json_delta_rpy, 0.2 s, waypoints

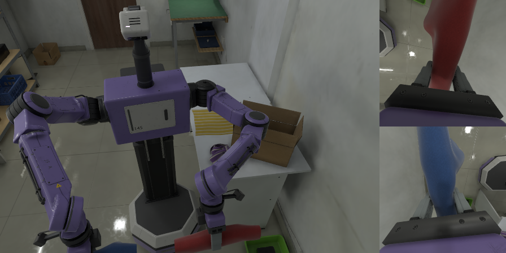R 625 -240 358, 21 2 -98, -97 -8 -21, 50. L 631 111 338, 31 -1 -95, 95 -3 31, 50. Base. Camera 933 -32 1102, -71 17 -68, 24 97 -1

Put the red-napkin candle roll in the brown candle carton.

{"right": {"position": {"x": -0.8, "y": 0.1, "z": 1.3}, "grip": 0.42}, "left": {"position": {"x": -0.8, "y": 0.0, "z": 1.2}, "rotation": {"roll": 0.0, "pitch": -0.1, "yaw": 0.0}, "grip": 0.42}, "base": {"forward": 5.4, "left": 0.0, "turn_left": 0.0}}
